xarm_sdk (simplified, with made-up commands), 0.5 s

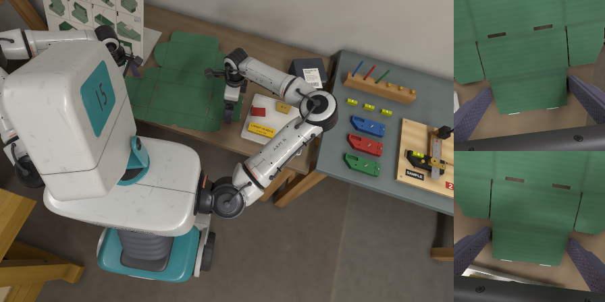R 453 -205 12, 0 0 -100, 100 -2 0, 128. L 460 192 13, 0 0 -100, -100 3 0, 128. Base. Camera -96 -227 929, 37 1 -93, 15 -99 5
right.set_servo_cartesian([453.3, -204.9, 12.1, 180.0, -0.2, 88.7])
right.set_gripper_position(850)
left.set_servo_cartesian([459.9, 191.6, 12.6, -180.0, 0.2, -91.4])
left.set_gripper_position(850)
base.move(0.0, 0.0, 0.0)

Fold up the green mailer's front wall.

right.set_servo_cartesian([455.8, -180.5, 47.2, 180.1, -2.8, 88.7])
right.set_gripper_position(584)
left.set_servo_cartesian([442.3, 180.7, 45.0, -180.0, 0.1, -91.4])
left.set_gripper_position(584)
